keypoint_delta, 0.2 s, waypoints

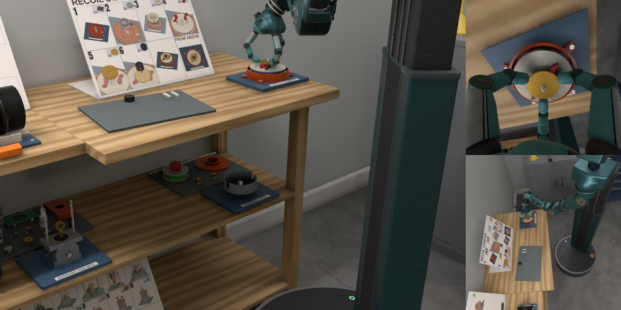R 117 493 1878, 0 100 0, 99 0 -14, 53, tips 0 -34 142, 30 17 143, -31 18 143. Base. Camera 555, 1 40 92, 100 -2 0

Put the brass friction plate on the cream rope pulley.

R500496500495500501504500500t500500500i501501501m500500500 B500500500
